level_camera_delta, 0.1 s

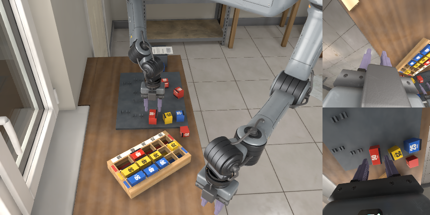R -24 860 970, 0 100 0, 100 0 -5, 45. L 149 742 439, 0 100 0, -78 0 63, 30. Base. Camera 946, 1 66 75, 100 -1 0

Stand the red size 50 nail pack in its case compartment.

R500504500 L500500500 B500500500
